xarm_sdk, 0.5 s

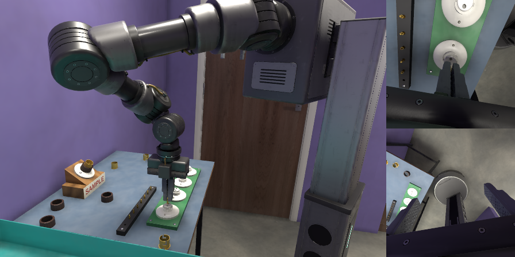R 453 -239 485, 0 0 -100, -26 -97 0, 110. L 238 358 69, 0 0 -100, -85 -52 0, 3. Camera -242 795 453, 64 -72 -26, -74 -68 4
right.set_servo_cartesian([453.2, -238.6, 484.8, -180.0, 0.0, -15.1])
right.set_gripper_position(850)
left.set_servo_cartesian([237.7, 357.6, 69.4, 179.9, 0.1, -58.6])
left.set_gripper_position(25)

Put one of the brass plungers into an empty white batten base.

right.set_servo_cartesian([453.2, -238.9, 484.8, -179.9, 0.0, -15.1])
left.set_servo_cartesian([239.1, 358.0, 62.9, 179.9, 0.1, -58.6])
left.set_gripper_position(0)
